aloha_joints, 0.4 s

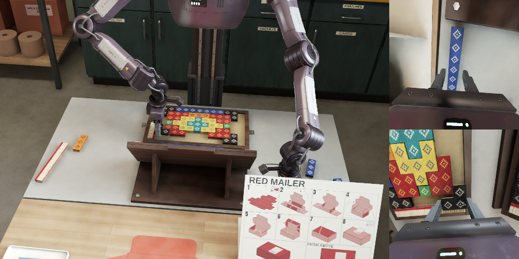R joints 11 48 -63 108 -55 -53 30, 244 -169 43, 0 0 -100, 100 -1 0, 59. L joints 47 22 -48 28 -60 -34 -15, 557 304 33, 0 0 -100, -100 -5 0, 41. Torso joints 930. Base. Camera 1594 49 1204, -76 -4 -65, -8 100 2
[0.820, 0.392, -0.836, 0.496, -1.049, -0.595, -0.269, 0.38, 0.196, 0.845, -1.108, 1.885, -0.967, -0.921, 0.516, 0.54, 0.930, 0.000, 0.000, 0.000]

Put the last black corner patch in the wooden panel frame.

[0.833, 0.371, -0.842, 0.446, -1.029, -0.583, -0.306, 0.38, 0.195, 0.838, -1.120, 1.864, -0.935, -0.919, 0.489, 0.50, 0.930, 0.000, 0.000, 0.000]
